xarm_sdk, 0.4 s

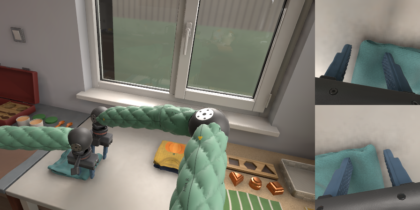R 759 148 25, -13 6 -99, 0 -100 -6, 50. L 637 147 26, 12 7 -99, 0 100 7, 50. Base. Camera 104 -228 686, 88 14 -46, 20 -98 7
right.set_servo_cartesian([759.1, 148.3, 24.8, -176.5, 7.3, 0.4])
right.set_gripper_position(390)
left.set_servo_cartesian([637.4, 146.8, 25.6, 176.2, 7.0, 179.5])
left.set_gripper_position(385)
base.move(0.0, 0.0, 0.0)

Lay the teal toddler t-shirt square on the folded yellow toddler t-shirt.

right.set_servo_cartesian([759.1, 145.6, 16.9, -176.6, 7.4, 0.4])
left.set_servo_cartesian([636.6, 143.7, 17.5, 176.2, 7.0, 179.5])
